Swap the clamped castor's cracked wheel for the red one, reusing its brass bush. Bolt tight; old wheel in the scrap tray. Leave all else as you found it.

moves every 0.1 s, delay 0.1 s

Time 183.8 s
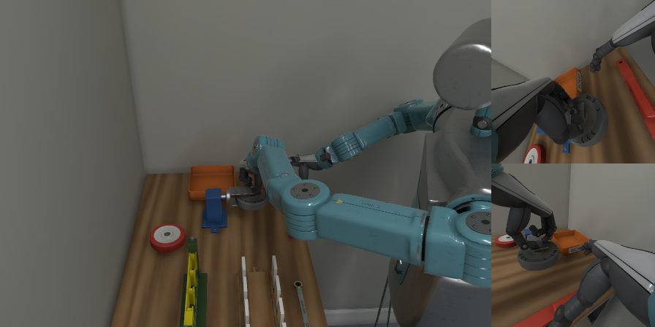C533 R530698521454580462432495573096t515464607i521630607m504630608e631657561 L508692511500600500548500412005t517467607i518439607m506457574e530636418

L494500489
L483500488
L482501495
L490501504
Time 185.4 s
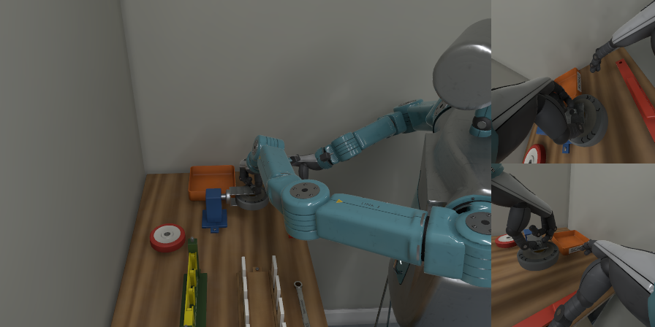C533 R530698521454580462432495573096t515464607i521630607m504630608e631657561 L508692511500600500548500412005t517467607i518439607m506457574e530636418

L493501489
L483500488
L483500496
L492500505
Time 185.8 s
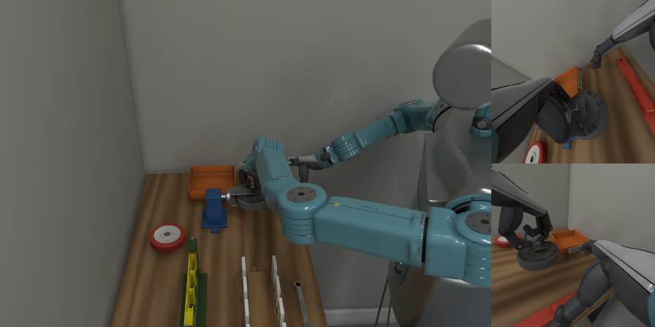C533 R530698521454580462432495573096t515464607i521630607m504630608e631657561 L503692508500600500548500412004t518467607i518439608m506457574e529636416

L507500512
L517500512
L517500504
L509500496e495496492
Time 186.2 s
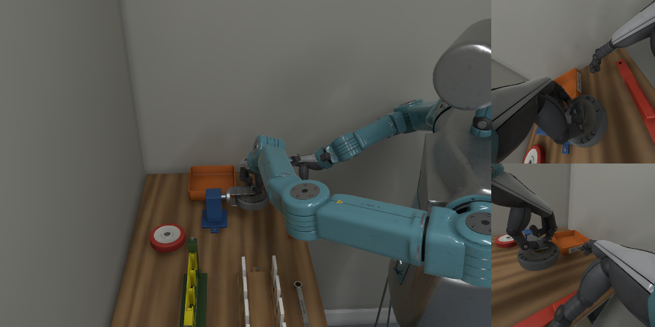C533 R531698521454580462432495573096t515464607i521630607m504630608e631657561 L508692511500600500548500412005t517467607i518439607m506457574e531636418

L493500488
L483500488
L483500496
L492500505
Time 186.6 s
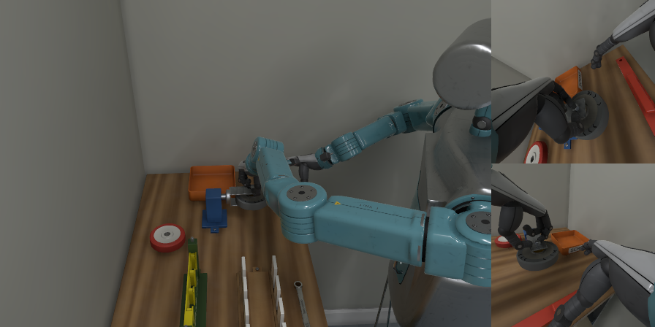C533 R530698521454580462432495573096t515464607i521630607m504630608e631657561 L503692508500600500548500412004t518467607i518439608m506457574e529636416

L507500512
L517500512
L515500506
L508500501
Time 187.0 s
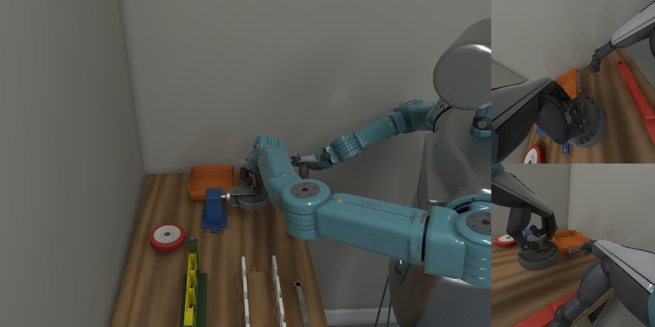C533 R531698521454580462432495573096t515464607i521630607m504630608e631657561 L507692512500600500548500412005t517467607i518439607m506457574e531636419

L502500498
hold
L500500499
hold
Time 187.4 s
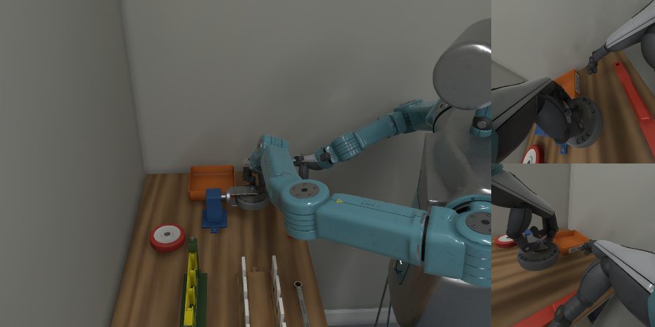C533 R530698521454580462432495573096t515464607i521630607m504630608e631657561 L508692511500600500548500412004t518467607i518439607m506457574e530636418

Lt500503500i499497500
hold
hold
hold
L499500500
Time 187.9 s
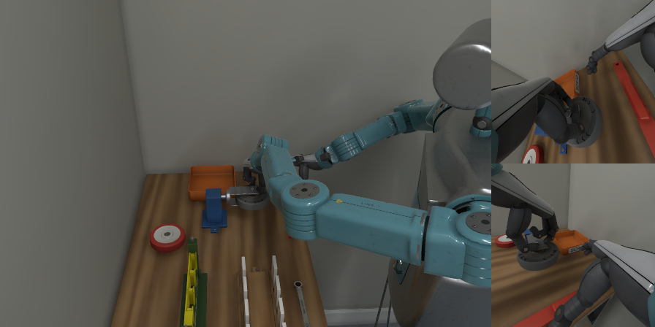C533 R530698521454580462432495573096t515464607i521630607m504630608e631657561 L508692511500600500548500412008t518469607i518436608m506457574e530636418

L497500498
L495500497
L494500497
L495500497
